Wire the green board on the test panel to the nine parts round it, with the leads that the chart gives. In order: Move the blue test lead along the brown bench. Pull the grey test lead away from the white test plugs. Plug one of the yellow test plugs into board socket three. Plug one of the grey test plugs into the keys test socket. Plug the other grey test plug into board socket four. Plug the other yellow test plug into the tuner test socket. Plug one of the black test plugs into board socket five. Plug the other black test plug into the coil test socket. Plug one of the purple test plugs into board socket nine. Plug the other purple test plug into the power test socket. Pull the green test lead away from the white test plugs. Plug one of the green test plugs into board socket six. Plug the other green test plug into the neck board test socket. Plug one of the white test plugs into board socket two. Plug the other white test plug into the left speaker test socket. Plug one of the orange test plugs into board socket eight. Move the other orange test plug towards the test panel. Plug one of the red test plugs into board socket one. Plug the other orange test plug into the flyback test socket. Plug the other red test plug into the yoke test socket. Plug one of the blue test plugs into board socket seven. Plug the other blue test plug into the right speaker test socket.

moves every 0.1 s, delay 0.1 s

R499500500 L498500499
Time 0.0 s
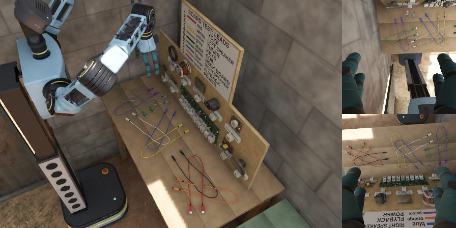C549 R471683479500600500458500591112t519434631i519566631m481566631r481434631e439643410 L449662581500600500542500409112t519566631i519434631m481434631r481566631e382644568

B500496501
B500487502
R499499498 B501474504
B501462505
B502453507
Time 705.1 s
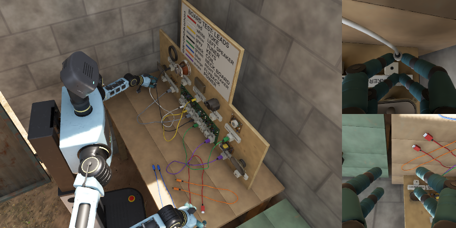C549 R521780355548582531446500584051t519467631i519533631m481533631r481467631e427723303 L469815600564554555435500576008t519510630i519486630m481494630r481506631e382776515

L506500503501516498500i502509497
L506500504501517498500t500493498i502512496m500510495r500490495e486463542
L504500504501515499500t500492496i502514494m500513493r500487493e491466537
L502499504501511499500t500490496i502516493m500515492r500485492e496474527
Lt500489495i502518492m500517491r500483491
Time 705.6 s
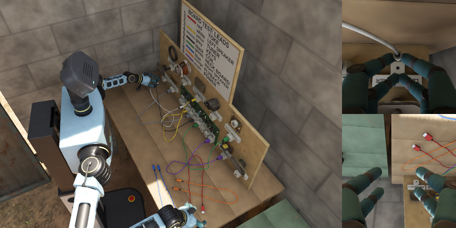C549 R520780355548582531446500584051t519467631i519533631m481533631r481467631e427723303 L472816601574552542451500587007t519509630i519486631m481495630r481506630e377766528

Lt500493497i502513494m500512494r500489494
L499499500500502500500t500496498i502510496m500508496r500492496
Li502510496
Li502510496
Li502509496
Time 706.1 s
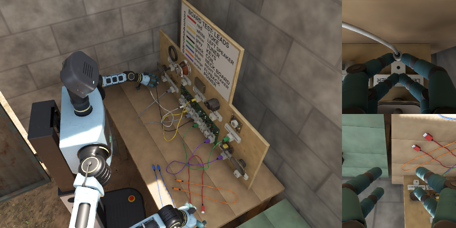C549 R521780355548582531446500584051t519467631i519533631m481533631r481467631e427723303 L472815601576552539455500589007t519510630i519486631m481494630r481506630e376762532

Li502509496
Li502509496
Li503510496
Li503510496
Li503510496
Li503510496
Li503510496
L502496501i503510496
L505492502500501499500i503510496
L507489504501502498500i503510496
L508488504501502498500i503510496
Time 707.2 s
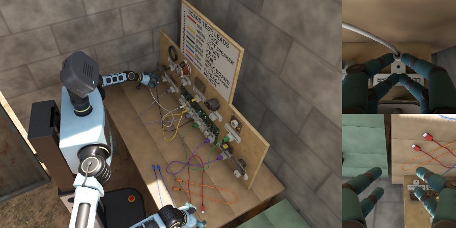C549 R521780355548582531446500584051t519467631i519533631m481533631r481467631e427723303 L473815601577552538455500589007t519510630i519486630m481494630r481506630e377761532

L508490504501502498500i503510496
L507492504i503510496
L505495503i503510496
Li503510496
Li503510496
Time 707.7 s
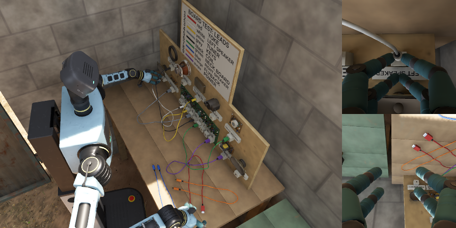C549 R521780355548582531446500584051t519467631i519533631m481533631r481467631e427723303 L476811603578550537457500590007t519510630i519486630m481494630r481506630e379761533

Li503510496
Li503510496
Li503510496
Li503510496
Li503510496
Li503510496
Li503510496
Li503510496
Li503510496
Li503510496
Li503510496
Li503510496
Li503510496
Li504510496
Li504510496
Li504510496
Li504510496
Li504510496
Li504510496
Li504510496
Li504510496
Li504510496
Li504510496
Li504510496
Li504510496
Li504510496
Li504510496
Li504510496
Li504510496
Li504510496
Li504510496
Li504510496
Li504510496
Li504510496
Li504510496
Li504510496
Li504510496
Li504510496
Li504510496
Li504510496
Li505510496
Li505510496
Li505510496
Li505510496
Li505510496
Li505510496
Li505510496
Li505510496
Li505510496
Li505510496
L500500500i505510496
L501500501i505510496
L502500501i505510496
L502500501i505510496
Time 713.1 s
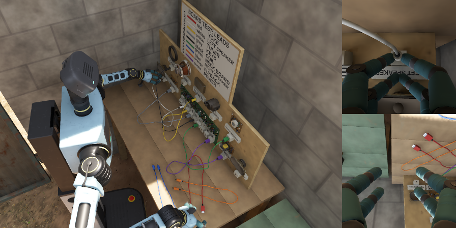C549 R521780355548582531446500584051t519467631i519533631m481533631r481467631e427723303 L477811603579549537457500590007t519510630i519486630m481494630r481506630e379761534

L502500501i505510496
Li505510496
L501500501i505510496
Lt499495499i505510496
Li505510496
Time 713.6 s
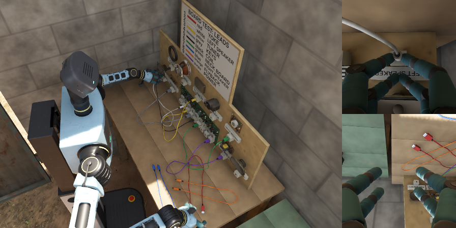C549 R521780355548582531446500584051t519467631i519533631m481533631r481467631e427723303 L477811604579549537457500590007t519510630i519486630m481494630r481506630e380761534

Li505510496
Lt500494497i505511495m500510495r500490495
L501499500t500492497i505514494m500512494r500488494
Li505514494m500513494r500487494
Lt500495498i505510496m500509496r500492496
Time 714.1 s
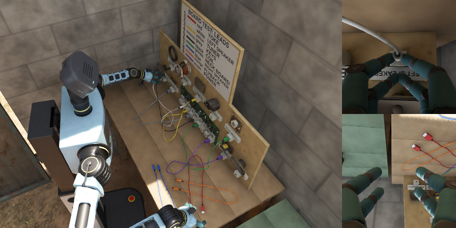C549 R520780355548582531446500584051t519467631i519533631m481533631r481467631e427723303 L478811604579550537457500590007t518510630i519487630m481494630r481506630e380761534

Lt500493497i505513495m500511494r500489495
Lt500492496i505515493m500514492r500487493
Lt500490495i504518492m500517491r500484491
Lt500488495i504520491m500518490r500482490
L501500500t500488495i504521490m500519489r500481489
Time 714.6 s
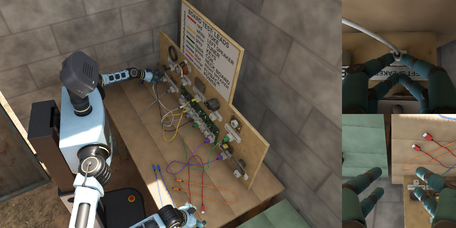C549 R520780355548582531446500584051t519467631i519533631m481533631r481467631e427723303 L478811604579550537457500590006t518509630i519487630m481495630r481506630e380761534

Li504521490
Li504521490
L501500501i504521490r500481489
Li504521490
Li504521490
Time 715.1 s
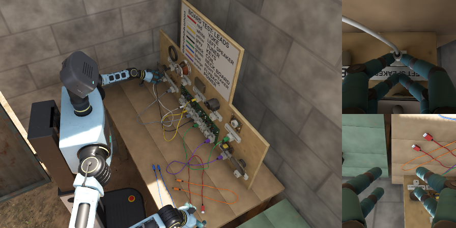C549 R520780355548582531446500584051t519467631i519533631m481533631r481467631e427723303 L478811604578550537457500590006t518509630i519487630m481495630r481505630e381761534

Li504521490
Li504521490
Li504521490
Li504521490
Li504521490
L502500500i504521490
Li504521490
L502500501i504521490
L502499501i504521490
L503499501i504521490
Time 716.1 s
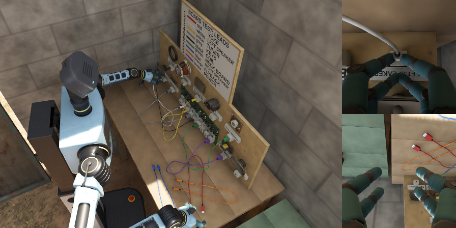C549 R520780355548582531446500584051t519467631i519533631m481533631r481467631e427723303 L478811604578550537457500590006t518509630i519487630m481495630r481505630e381761534

Li504521490
L502500501i504521490
Li504521490
Li504521490
Li504521490
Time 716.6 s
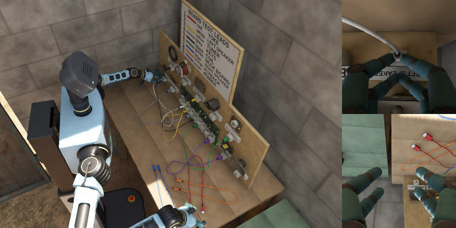C549 R520780355548582531446500584051t519467631i519533631m481533631r481467631e427723303 L478811604578550537457500590006t518509630i519487630m481495630r481505630e381761535

Li504521490
Li504521490
L503500501i504521490
Li504521490
Li504521490
L503500502i504521490
Li504521490
Li504521490
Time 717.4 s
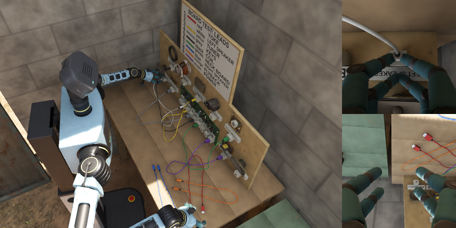C549 R520780355548582531446500584051t519467631i519533631m481533631r481467631e427723303 L478811604578550537457500590006t518509630i519487630m481495630r481505630e381761535

L503500501i504521490
Li504521490
Li504521490
Li504521490
L502500501t500492496i503514494m500513493r500487493
L500500500t500498500i501503499m500503499r500497499
L498500499t500502500i500498500m500498500r500502500
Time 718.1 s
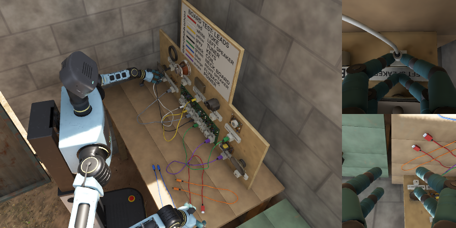C549 R520780355548582531446500584051t519467631i519533631m481533631r481467631e427723303 L478811604578550537457500590006t518509630i519487630m481495630r481506630e382761535

Lt500504500i500497500m500496500r500504500
L498500499t500506500i500495500m500492500r500508500
L497501498499499501500t500507500i500493500m500491500r500508500
L496501497499497503500t500504501i500496501r500507501
L496502496498496504500i500501501m500495501r500505501
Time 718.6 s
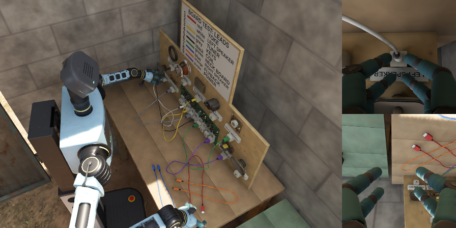C549 R521780355548582531446500584051t519467631i519533631m481533631r481467631e427723303 L478811604578550537457500590020t518516630i519480631m481486630r481514630e381761534

L497502496498496504500e495492505
hold
Lm500499500
Lt500501500
hold
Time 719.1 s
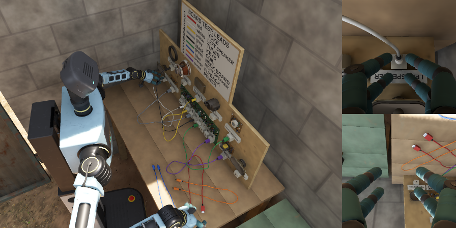C549 R521780355548582531446500584051t519467631i519533631m481533631r481467631e427723303 L477812603574554539453500588018t518517631i519482631m481483631r481517631e379759536

hold
Lt500498500i500503500m500502500r500498500
L499499499500499500500t500495500i500506500m500505500r500495500
hold
Lt500495500i500506500m500505500r500495500
Lt500495500i500501499m500505500r500495500
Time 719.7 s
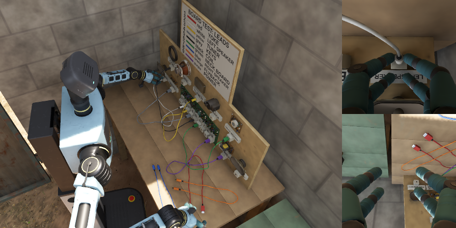C549 R521780355548582531446500584051t519467631i519533631m481533631r481467631e427723303 L477812603574554540453500588011t518514631i519486632m481487631r481513631e379759536

Lt501500500m500505500r500495500
Lm500505500r500495500
Lm500505500r500495500
Lt500498499i500502499m500501499r500499499
Lt500487495i500518493m500515492r500484492
L499499500t500477489i500532482m500529480r500471480
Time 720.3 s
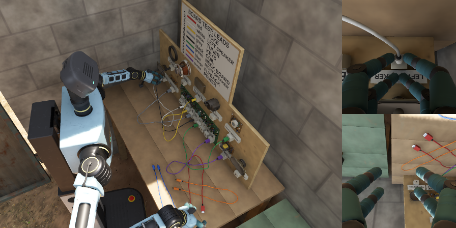C549 R521780355548582531446500584051t519467631i519533631m481533631r481467631e427723303 L477812603574554540452500588011t519514631i519486631m481493631r481507631e379759535

L499498501t500473483i500540471m500536470r500464470
L499497502500501500500m500535471r500465471
L500496502m500535472
L502497503t499475485
L505498504
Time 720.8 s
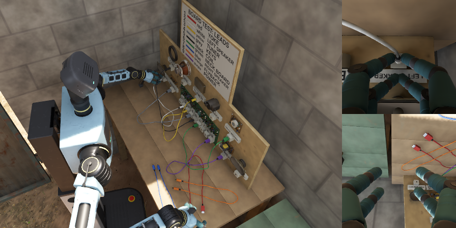C549 R521780355548582531446500584051t519467631i519533631m481533631r481467631e427723303 L477812603574554539453500588006t519509630i519488631m481495629r481504630e379759536

L507499506
L510499507
L510499508
L511499508
L509499506
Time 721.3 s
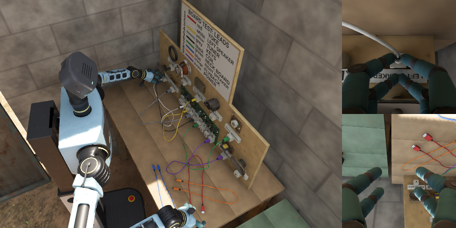C549 R520779354548582531446500584051t519467631i519533631m481533631r481467631e427723303 L478812604574555539453500589006t518509630i519488631m481495629r481504630e381758537

L507499503
L505499502
L501499500
L499499499
L497499498
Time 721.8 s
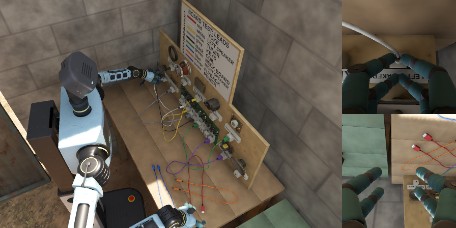C549 R520779355548582531446500584051t519467631i519533631m481533631r481467631e427723303 L478812604574555539453500589006t518509630i519488631m481495629r481504630e381758538

hold
hold
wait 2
Lt500480490i500532481m500528481r500472481
Lt500493497i500512495m500510495r500490495
Lt500501500i500499500m500499500r500501500
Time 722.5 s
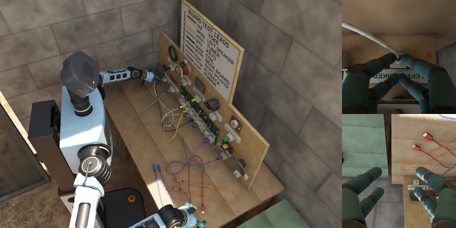C549 R521780355548582531446500584051t519467631i519533631m481533631r481467631e427723303 L478812604574554539453500588007t518510630i519487631m481495630r481505630e380758537

Lt500503500i500497500m500497500r500503500
Lt500504500i500495500m500495500r500505500
Lt500518500i500483499m500481500r500519500
Li500485500m500481501r500519501
Lt500511501i500491500r500516501
hold
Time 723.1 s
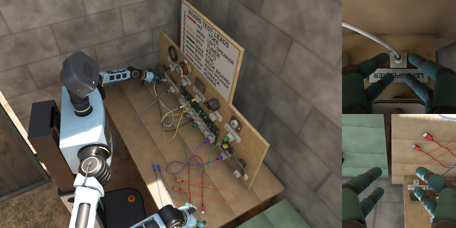C549 R521780355548582531446500584051t519467631i519533631m481533631r481467631e427723303 L478812604574554539453500588035t518525631i519474631m481480631r481519631e380758537

Lr500504500
L499499499m500498500
hold
L498499499
L496497498
L492495496
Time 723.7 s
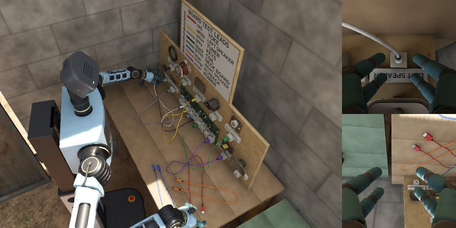C549 R521780355548582531446500584051t519467631i519533631m481533631r481467631e427723303 L478812604574554539453500588040t518528631i519472631m481472631r481528631e380758537

L484491491
L477487486500501500500
L469482479500502501500
L465479475499503502500
L472482479499503502500
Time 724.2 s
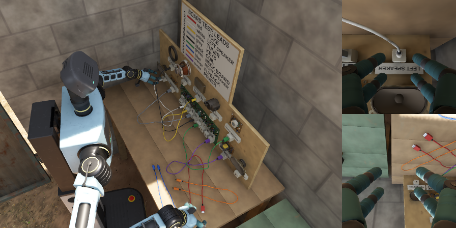C549 R521780355548582531446500584051t519467631i519533631m481533631r481467631e427723303 L470807599574555539454500589040t518528631i519472631m481472631r481528631e372757534

hold
hold
L498499498500501500500
hold
hold
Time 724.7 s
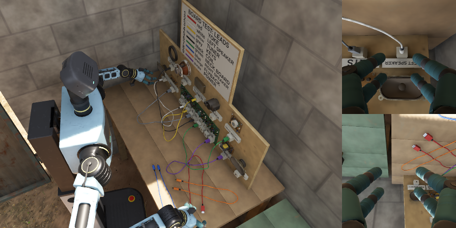C549 R521780355548582531446500584051t519467631i519533631m481533631r481467631e427723303 L465804595574556536456500590040t518528631i519472631m481472631r481528631e365753531

hold
Le501504497
Le504515490
L500500500e508527481
Le513536475
Le517538472
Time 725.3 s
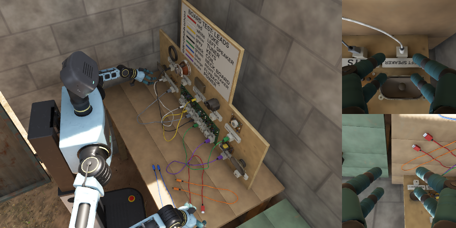C549 R520780355548582531446500584051t519467631i519533631m481533631r481467631e427723303 L465804595574556536456500590040t518528631i519472631m481472631r481528631e365756528

Le515530478
hold
hold
hold
hold
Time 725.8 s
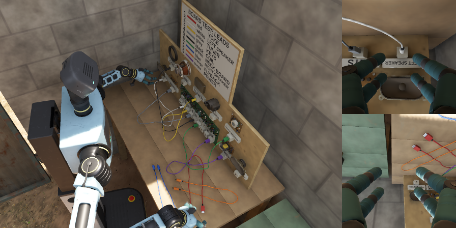C549 R521780355548582531446500584051t519467631i519533631m481533631r481467631e427723303 L465804595574556536456500590040t518528631i519472631m481472631r481528631e370767521

hold
R499500500500502500500t500503500i500495500m500496500r500504500 L496498496500501500500
R499500500500505500500t500511498i500483497m500483497r500517497 L492495490499502501500
R499499501500510500500t500505499i500493499m500493499r500507499 L485489481498505503500
R498499501500514501500t500513497i500481495m500481495r500520495 L480483473498508505500
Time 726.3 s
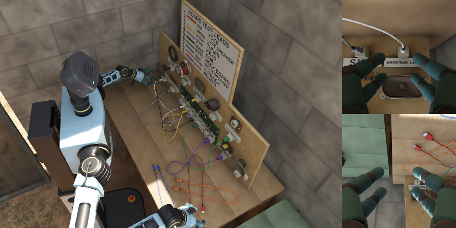C549 R521780355549582530448500586036t519473630i519525630m481525630r481475630e427723303 L464803593574557535457500590040t518528631i519472631m481472631r481528631e369766520

R498499501499519501500t500496501i500507501m500507501r500494501 L477476464497512507500
R498499501499522501500m500509502r500492502 L478471458497515509500
R499499501499525501500t500492502m500512503 L483467454496518511500
R501499501500526502500i500506501 L489465452496520512500e484482500
R503499500500526502500 L493464451496522513500e492488503
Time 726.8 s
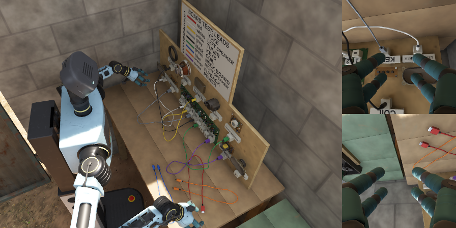C549 R520780355553583517469500595041t519471631i519528630m481528631r481473631e428723303 L456795580573564523470499596040t518528631i519472631m481472631r481528631e358759517

R506498500500526502500 L496464451497523513500e499495505
R505499500500526501500 L497463451498523514500e503497509
R504498501500526501500 L498463452499523514500
R502499501500527501500 L501464454500523514500
R500498502500527502500 L505465456500522514500
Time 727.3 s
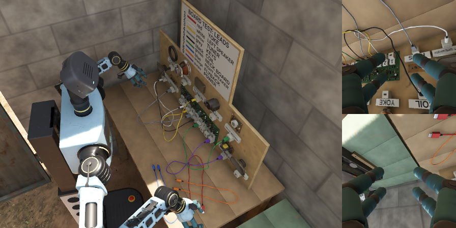C549 R522779354553584496508500600044t519470631i519530631m481530631r481470631e437722304 L454779559562578500502499600040t518528631i519472631m481472631r481528631e357756519

R497499503500527502500 L512469463501521513500
R494499503500526502500 L517473470501518512500
R491499503500526501500 L518480480501515509500
R489499503500526501500 L516486487501510506500
R488499502501526501500 L511492493
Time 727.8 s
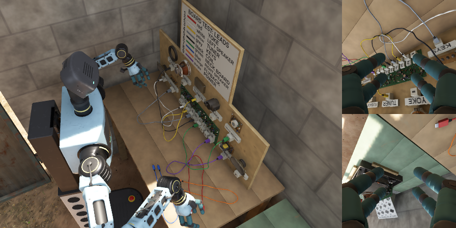C549 R520779355547586478542500591044t519470631i519530631m481530631r481470631e449719306 L459769546547587488526500597040t518528631i519472631m481472631r481528631e363748533

R489499502501526502500 L505495496500503501500
R491499501501526502500
R493499501501526502500
R494498502501526501500e525492512 Le501500500
R495498502501526501500
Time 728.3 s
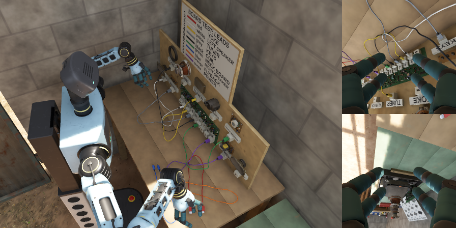C549 R516779356535587465571500570044t519470631i519530631m481530631r481470631e458718309 L461768545545588486530500595040t518528631i519472631m481472631r481528631e366746537

R495498502501526501500 L499500500
R495499501501526501500
R494499501502526501500
R494499502502526501500
R494499502502526501500
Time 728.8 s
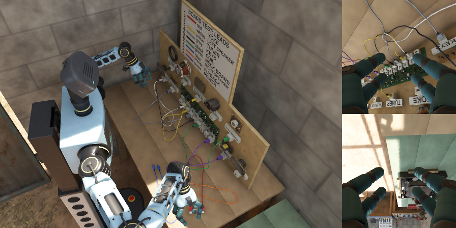C549 R514779356520588457591500541044t519470631i519530631m481530631r481470631e467715314 L461768545545588486530500595040t518528631i519472631m481472631r481528631e366746537

R494499502502526501500
R494499502501526500500
R494499502502526500500
R494499502501526500500
R494499503502526500500e508497507
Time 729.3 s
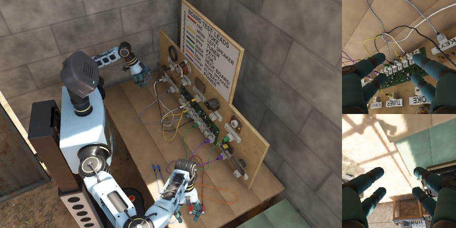C549 R512778357503589455600500507044t519470631i519530631m481530631r481470631e471715317 L461768545545588486530500595040t518528631i519472631m481472631r481528631e366746537

R494499503502526500500e507497506
R494499503502526500500e505498504
R494499503502526500500e504498504
R494499503502526499500
R495499503502526499500
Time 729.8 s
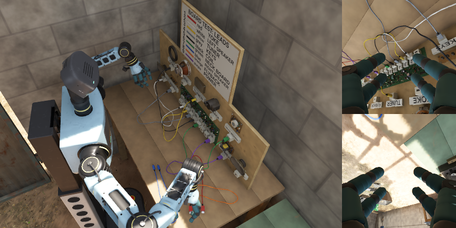C549 R510778358489590458597500475044t519470631i519530631m481530631r481470631e474714319 L461768545545588486530500595040t518528631i519472631m481472631r481528631e366746537

R495498504501526499500
R494499504501526499500
R494499504501526499500
R494499504502526499500
R494499504502526499500
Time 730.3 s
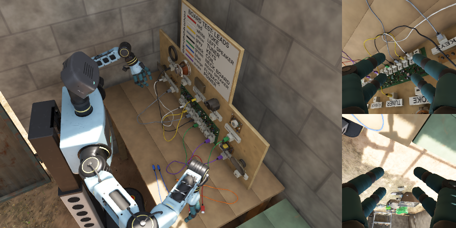C549 R507778360476591467580500440044t519470631i519530631m481530631r481470631e474714319 L461768545545588486530500595040t518528631i519472631m481472631r481528631e366747537

R494499504502526499500
R495499504501526499500
R495499504501526499500
R495499505501526499500
R495499505501526498500
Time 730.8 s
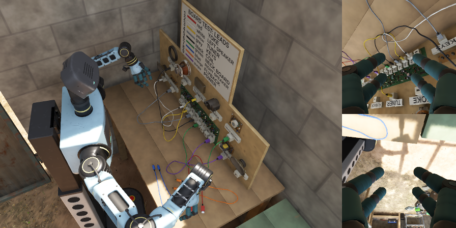C549 R505778362467592479554500416044t519470631i519530631m481530631r481470631e473715318 L461768545545588486530500595040t518528631i519472631m481472631r481528631e366747537

R495499505501526498500
R495499505501526498500
R495499505501526498500
R495499505500526498500
R496499505500527499500e491498494
